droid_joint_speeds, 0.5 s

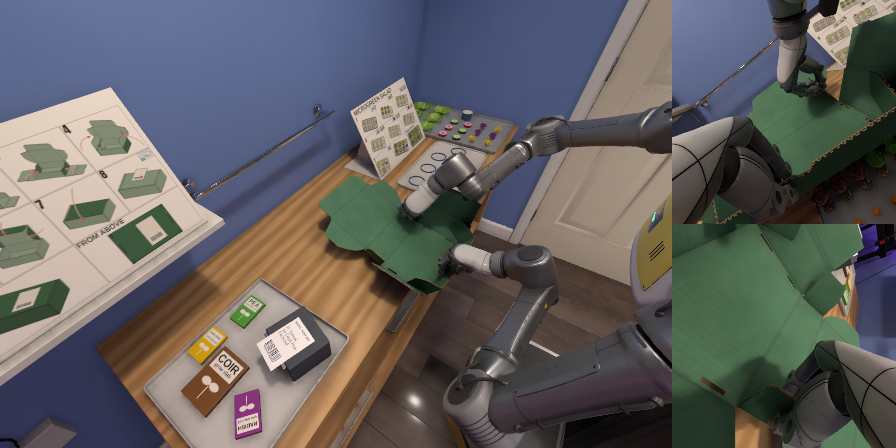R joints 48 42 -70 110 28 -62 -6, 641 -107 57, 47 -36 -80, 26 93 -26, 0, tips 16 36 133, 23 49 133, 7 51 135, -11 47 129. L joints 28 28 -86 124 -29 -99 90, 440 32 41, 34 1 -94, -94 0 -34, 0, tips 17 -40 134, 23 -54 134, 6 -55 135, -11 -54 131. Torso joints 711. Base. Camera 346 639 762, 46 -55 -69, -80 -60 -5

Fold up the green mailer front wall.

[-0.36, -0.13, -0.09, 0.04, -1.24, -0.13, 0.35, 1.00, -0.002, -0.001, -0.002, 0.000, 0.000, 0.000, 0.000, -0.002, -0.002, 0.000, 0.000, 0.000, 0.11, -0.03, 0.36, 0.09, 0.74, -0.09, -0.19, 1.00, 0.000, 0.000, 0.000, 0.001, -0.004, 0.004, 0.000, 0.000, 0.000, 0.000, -0.002, 0.001, -0.001, 0.000, 0.000, 0.000]
